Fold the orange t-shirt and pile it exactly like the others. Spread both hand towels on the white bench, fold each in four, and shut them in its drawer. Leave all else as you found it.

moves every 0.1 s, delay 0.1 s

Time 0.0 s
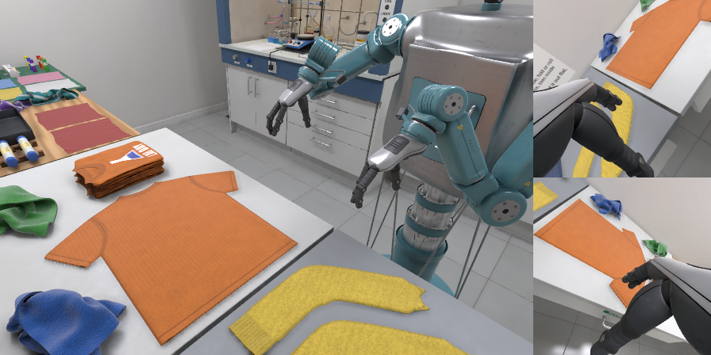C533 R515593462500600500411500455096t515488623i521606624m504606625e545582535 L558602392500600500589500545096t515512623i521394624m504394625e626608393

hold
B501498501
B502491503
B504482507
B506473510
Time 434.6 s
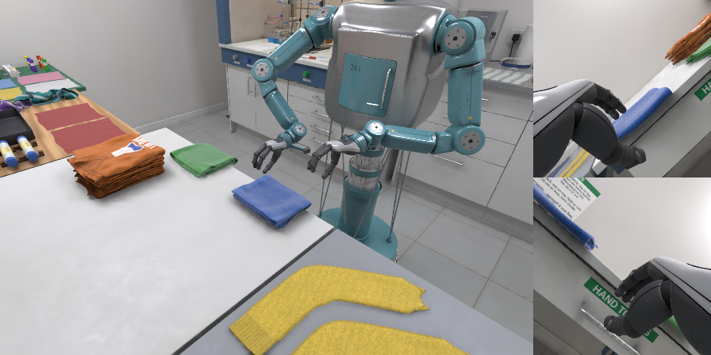C533 R491648495451572450449431449035t515522624i521571625m504572625e496581575 L538626456446576466565564541062t515492624i521415625m504415625e653608474

R481517493501502499500e504502490 L499496500502500497500
R483515491502501499500 L500497500502500497500
R485514490502501499500 L500498500
R487513491501501499500 L500498500501500498500
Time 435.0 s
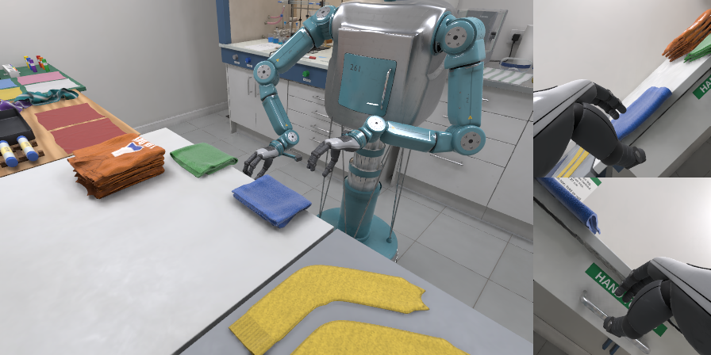C533 R483655491451574453447432449036t515521624i521572625m504572625e498583571 L538625456449580468567560543062t515492624i521415625m504415625e651607471

R489511492
R493506495500501499500
L500499499
hold
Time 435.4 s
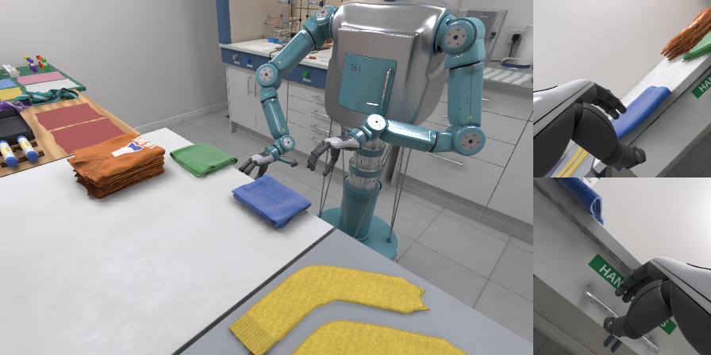C533 R479659489452574454446433449036t515521624i521572625m504572625e500585568 L538625457450581468568559543062t515492624i521415625m504415625e651607470

hold
hold
R498502498
R496505496t500504500i500497500m500498500
R495508494t500501500i500498500
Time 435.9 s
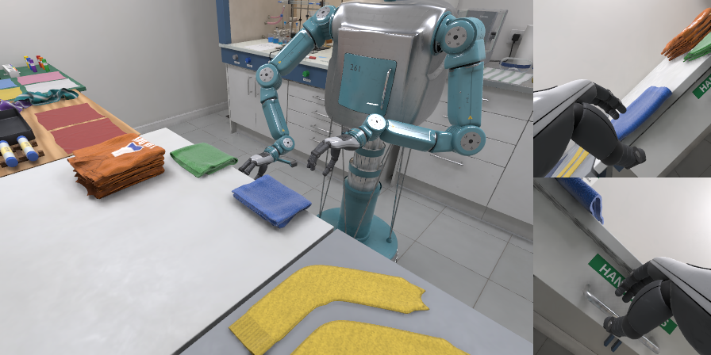C533 R479659488452574454446433449036t515521624i521572625m504572625e500585568 L537624456450581468568559543062t515492624i521415625m504415625e651607470

R493510493t500502500m500499500
R492511492t500505499i500496499m500498499
R492511493t500501500i500499500m500499500
R494509494t500499500i500501500
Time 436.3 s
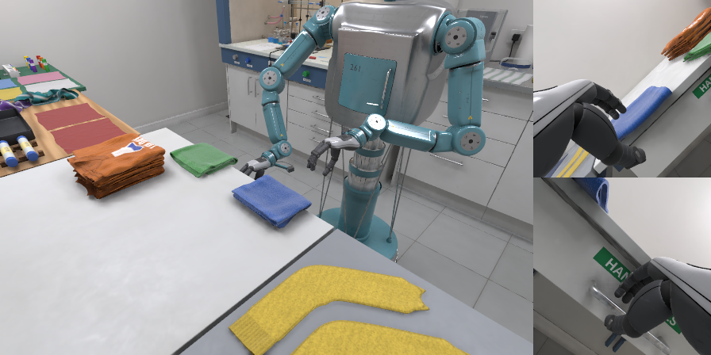C533 R476663485452574454446433449029t515525624i521568625m504570625e503587564 L538624456450581468568559543062t515492624i521415625m504415625e651607470

R495506496t500498501m500501501
R498504498
R499501499
hold
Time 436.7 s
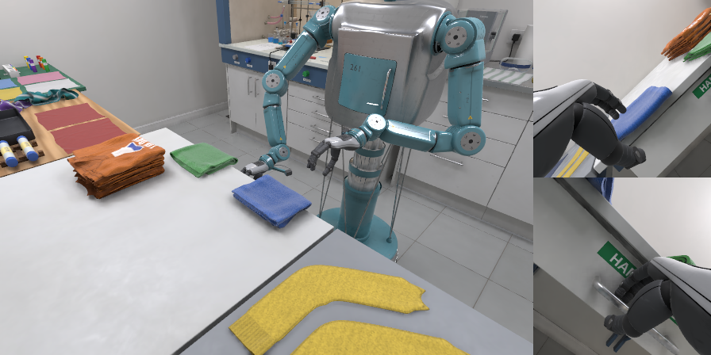C533 R474666484452574454446433449032t515523624i521570625m504570625e506589562 L538624456450581468568559543062t515492624i521415625m504415625e651607470

hold
Rm500501500
Rt500504500i500498500m500497500
Rt500506500i500496500m500495500
Ri500496500m500495500
Rt500505500i500496500m500495500
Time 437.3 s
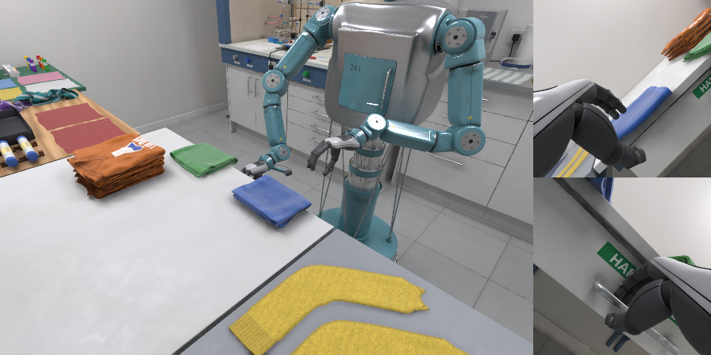C533 R474665484452574454446433449025t515528625i521568625m504566625e506589562 L537624456450581468568559543062t515492624i521415625m504415625e651607470

Rt500505500i500496500m500495500
Ri500496500m500495500
Rt500505500i500496500m500495500
Rt500505500i500496500m500495500
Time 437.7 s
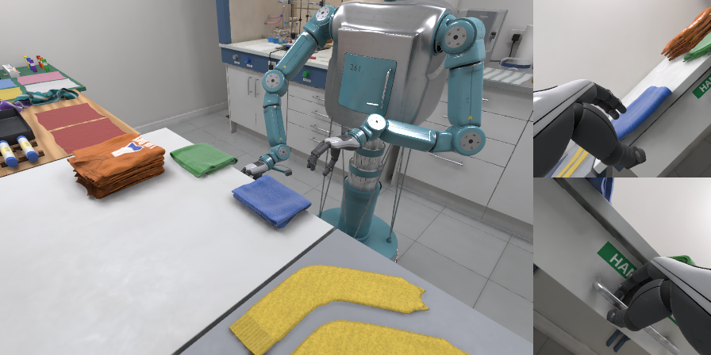C533 R474665484452574454446433449014t515533625i521563625m504560625e506589562 L537624456450581468568559543062t515492624i521415625m504415625e651607470

Rt500505500i500496500m500495500
Rt500505500i500495500m500495500
Rt500505500i500495500m500495500
Rt500500499i500495500m500495500
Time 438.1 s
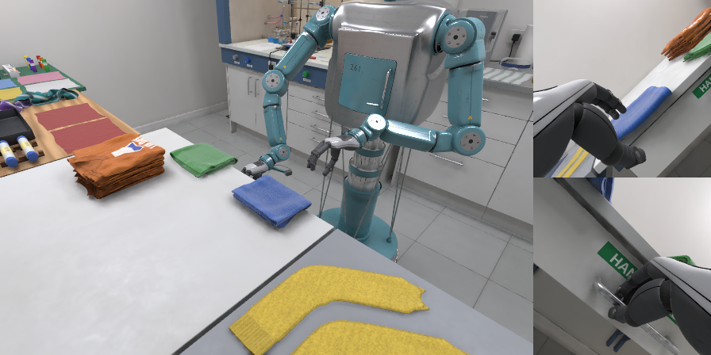C533 R474665484452574454446433449004t515537625i521558625m504554626e506589562 L537624456450581468568559543062t515492624i521415625m504415625e651607470

Rt500499499i500495500
Ri500495500m500499499
Rt500511497i499496498m500497498
Rt502525491i499488494m500493496
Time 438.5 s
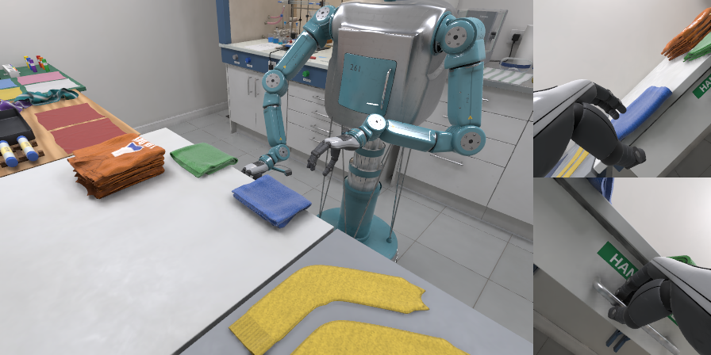C533 R474665484452574454446433449001t515536624i521553626m504551625e506589562 L537624456450581468568559543062t515492624i521415625m504415625e651607470

Rt504537482i498481489m501489494
Rt505536480i498478488m501488493
Rt505534481
hold
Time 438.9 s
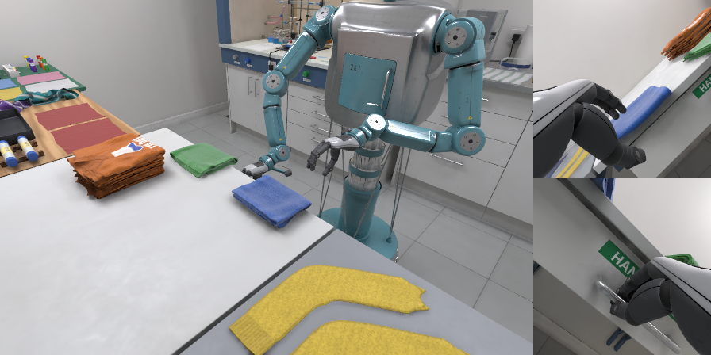C533 R474666484452575454446433449000t516543623i521552624m506549624e506590561 L537625456450581468568559543062t515492624i521415625m504415625e651607470

hold
R501497500
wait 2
R503498502
R505499504
R508500507
R511499510e496498505
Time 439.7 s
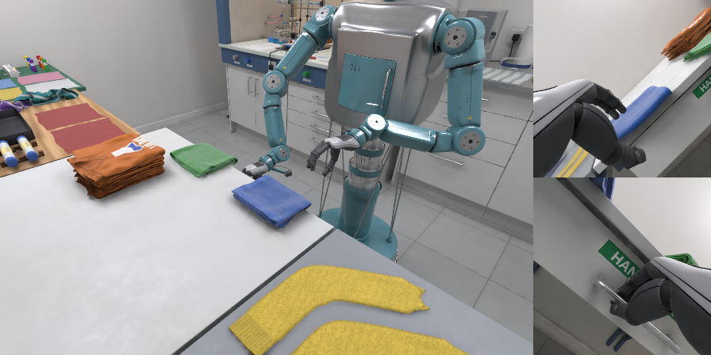C533 R474666484452574454446433449000t516543623i521552624m507549624e507590562 L537625456450581468568559543062t515492624i521415625m504415625e651607470

R515499513e495497507
R516499515
R517499515
R517499515t504532482m498488493
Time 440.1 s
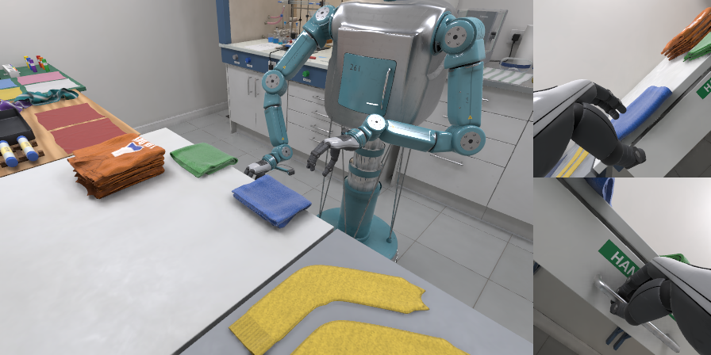C533 R478666487452574454446433450000t516543623i521553624m508550625e506589564 L537625456450581468568559543062t515492624i521415625m504415625e651607470

R516499514
R514499513
R512499512t506532482i498478488m502491494
R510499511
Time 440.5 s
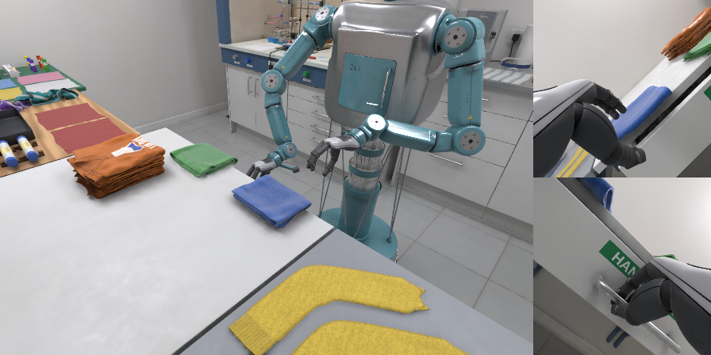C533 R482666491452574454446433449000t515543623i521553624m502549624e505590567 L537625456450581468568559543062t515492624i521415625m504415625e651607470

R508499508
Rt505531483m500489494
hold
hold
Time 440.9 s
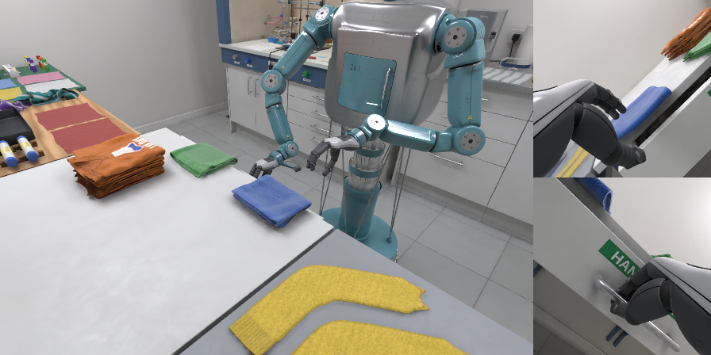C533 R484667493452574454446433449000t516544623i521553625m505550625e505590568 L537625456450581468568559543062t515492624i521415625m504415625e651607470

hold
R508498508
R512498512
R515499515
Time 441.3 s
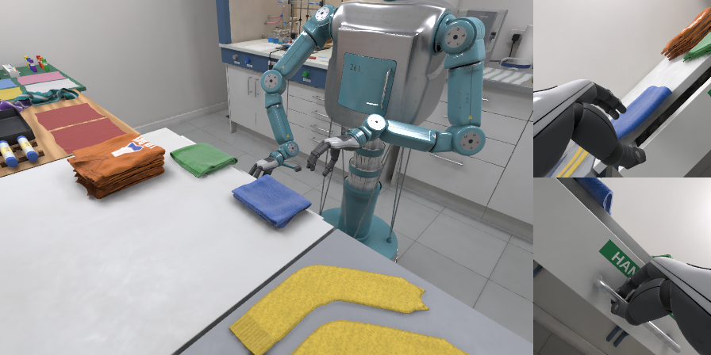C533 R484667493452574454446433449000t515544623i521553624m502549625e505590568 L537625456450581468568559543062t515492624i521415625m504415625e651607470

R516499515e498500507
R517499517e498500507
R518499518
R520499520
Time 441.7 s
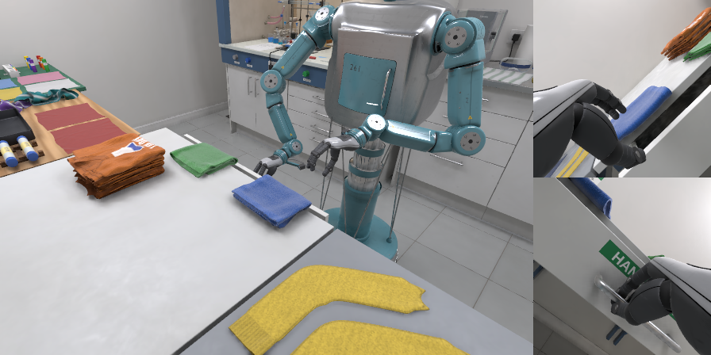C533 R489667498452574454446433449000t515544623i521553624m502549625e505590571 L537625456450581468568559543062t515492624i521415625m504415625e651607470

R522499521
R523499522
R524499523
R524499524e502503510
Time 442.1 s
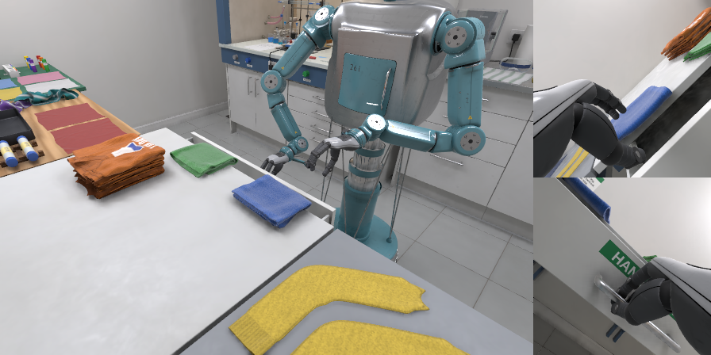C533 R495667503452574454446433449000t515544623i521553624m502549625e505592575 L537625456450581468568559543062t515492624i521415625m504415625e651607470

R524499524
R524499523t504530483i498477487
R523499522e507507519
R521499521501500500500
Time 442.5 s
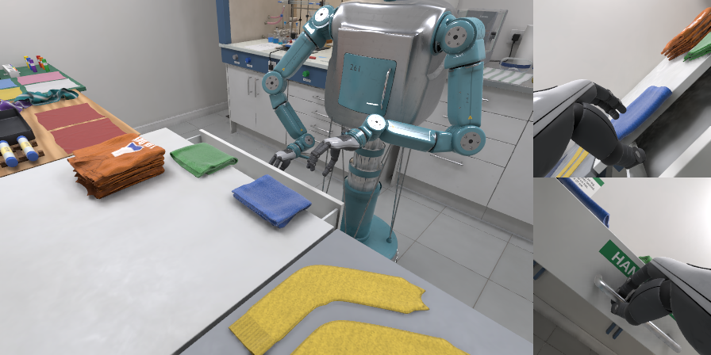C533 R504667512452574454446433449000t515544623i521553624m502549625e506593578 L537625456450581468568559543062t515492624i521415625m504415625e651607470

R520499519
R518499518
R517499517
R516499516
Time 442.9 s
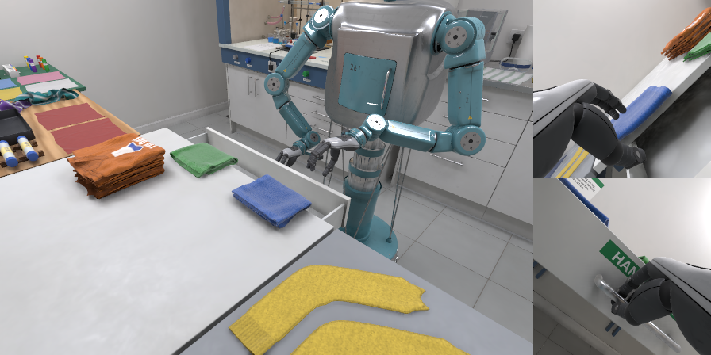C533 R510667517451574454446433449000t515544623i521553624m502549625e509595583 L537625456450581468568559543062t515492624i521415625m504415625e651607470

R515499514
R511499511
hold
hold
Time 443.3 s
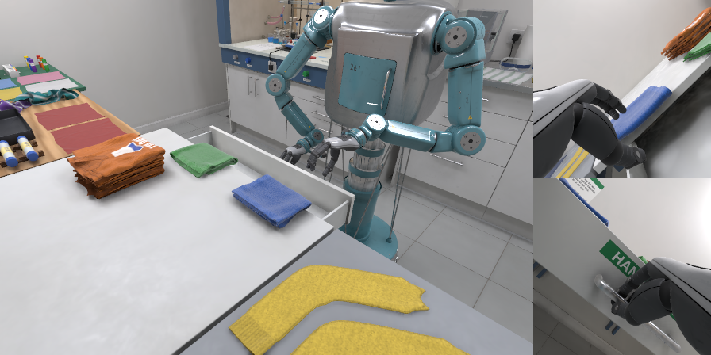C533 R514667521451574454446433449000t515544623i521553624m502549625e510596585 L537625456450581468568559543062t515492624i521415625m504415625e651607470

hold
R506499506
R508499508
R509499509
R510499510t505530484m503489493
